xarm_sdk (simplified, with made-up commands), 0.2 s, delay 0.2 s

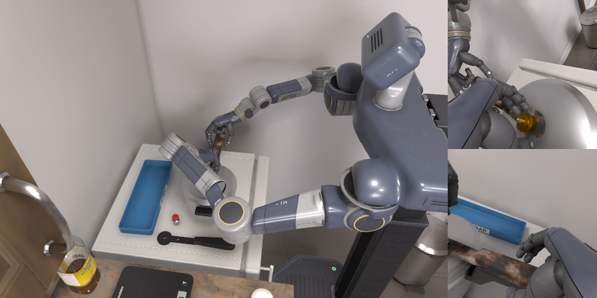R 502 -229 1005, 17 35 -92, 98 -4 17, 44, tips 15 17 124, 24 76 126, 6 77 125, -10 40 66, -21 39 60. L 508 -49 1012, -1 -1 -100, 53 85 -1, 37, tips 15 -21 124, 24 -73 126, 6 -73 126, -10 -40 66, -21 -39 60. Base. Camera 312 736 1894, 13 -72 -68, -99 -15 -2
right.set_servo_cartesian([501.5, -228.7, 1004.7, 169.6, -20.6, 91.6])
right.set_gripper_position(393)
right.move_thumb(14.9, 17.1, 124.3)
right.move_index(23.7, 76.2, 125.6)
right.move_middle(6.3, 76.9, 125.3)
right.move_ring(-9.9, 40.5, 65.7)
right.move_little(-21.3, 38.7, 59.6)
left.set_servo_cartesian([507.6, -49.0, 1012.2, -179.5, -0.1, 147.7])
left.set_gripper_position(328)
left.move_thumb(14.8, -20.8, 124.3)
left.move_index(23.7, -72.9, 125.7)
left.move_middle(5.8, -72.8, 125.6)
left.move_ring(-9.8, -40.3, 65.6)
left.move_little(-21.2, -38.7, 59.6)
base.move(0.0, 0.0, 0.0)

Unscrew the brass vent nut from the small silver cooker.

right.set_servo_cartesian([501.3, -229.2, 1004.7, 169.6, -20.6, 91.6])
right.set_gripper_position(391)
right.move_thumb(14.9, 16.6, 123.7)
right.move_index(23.6, 76.0, 125.2)
right.move_middle(6.3, 77.2, 125.1)
right.move_ring(-9.9, 40.4, 65.8)
right.move_little(-21.1, 38.8, 59.2)
left.set_servo_cartesian([507.7, -50.5, 1012.9, -180.0, 0.2, 119.9])
left.set_gripper_position(229)
left.move_thumb(14.8, -25.8, 124.3)
left.move_index(23.7, -65.9, 125.7)
left.move_middle(5.8, -66.8, 125.6)
left.move_ring(-9.9, -40.2, 65.5)
left.move_little(-20.9, -38.7, 59.6)
base.move(0.1, 0.0, 0.0)
